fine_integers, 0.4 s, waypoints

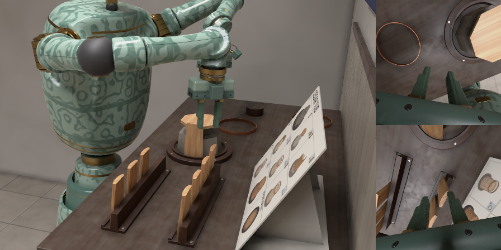R 539 -133 171, -3 -5 -100, 62 78 -5, 34. L 386 159 167, -2 -4 -100, -39 -92 5, 30. Base. Camera 1076 -1080 586, -50 79 -36, 84 54 2
53946,-13265,17051,-10273,-29584,831,3405,38586,15872,16738,30349,-6103,-219,3021,0,0,0

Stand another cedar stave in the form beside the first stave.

53940,-13420,17043,-10279,-29583,793,3405,38570,15732,16762,30368,-6109,-230,3021,-63,23,196
